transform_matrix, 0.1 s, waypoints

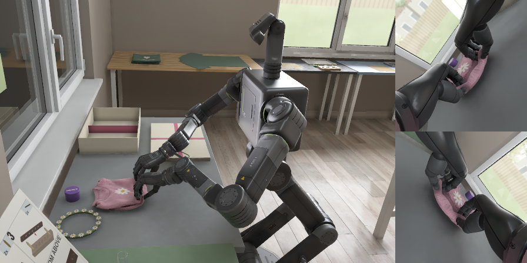R 482 -38 38, 37 0 -93, 82 47 33, 1, tips 17 44 122, 21 61 126, 4 59 125, -13 55 122, -28 56 109. L 478 70 39, 37 0 -93, -82 47 -33, 3, tips 16 -42 122, 20 -60 125, 4 -59 125, -13 -55 122, -28 -56 109. Base. Camera 475 1173 812, -16 -90 -41, -99 15 5
right matrix: -0.437 0.819 0.372 0.482 0.883 0.470 0.004 -0.038 -0.172 0.330 -0.928 0.038; gripper: 0.001; thumb: 0.017 0.044 0.122; index: 0.021 0.061 0.126; middle: 0.004 0.059 0.125; ring: -0.013 0.055 0.122; little: -0.028 0.056 0.109
left matrix: -0.437 -0.819 0.372 0.478 -0.882 0.471 0.000 0.070 -0.175 -0.328 -0.928 0.039; gripper: 0.003; thumb: 0.016 -0.042 0.122; index: 0.020 -0.060 0.125; middle: 0.004 -0.059 0.125; ring: -0.013 -0.055 0.122; little: -0.028 -0.056 0.109
base: 0.000 0.000 0.000

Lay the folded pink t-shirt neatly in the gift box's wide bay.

right matrix: -0.440 0.823 0.359 0.501 0.882 0.472 -0.001 -0.041 -0.170 0.316 -0.933 0.092; gripper: 0.000; thumb: 0.019 0.065 0.112; index: 0.020 0.043 0.119; middle: 0.005 0.052 0.122; ring: -0.012 0.054 0.122
left matrix: -0.437 -0.820 0.371 0.498 -0.882 0.472 0.005 0.068 -0.179 -0.325 -0.929 0.093; gripper: 0.000; thumb: 0.018 -0.063 0.112; index: 0.020 -0.044 0.119; middle: 0.004 -0.052 0.122; ring: -0.013 -0.054 0.122
base: -0.001 0.000 0.000
